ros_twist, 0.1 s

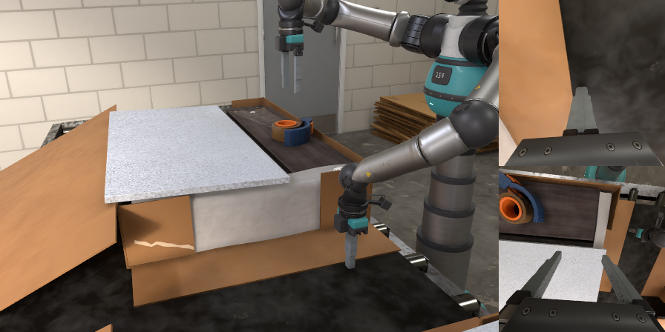R 430 -170 423, 0 0 -100, 0 100 0, 80. L 399 137 34, 0 0 -100, 0 100 0, 0. Camera 866 943 647, -25 -90 -36, -96 28 -4

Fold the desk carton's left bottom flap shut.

right_twist: {linear: {x: 0.000, y: 0.000, z: 0.000}, angular: {x: 0.00, y: 0.00, z: 0.00}}
right_gripper: {position: 0.080}
left_twist: {linear: {x: -0.001, y: -0.018, z: 0.000}, angular: {x: 0.00, y: 0.00, z: 0.00}}
left_gripper: {position: 0.000}
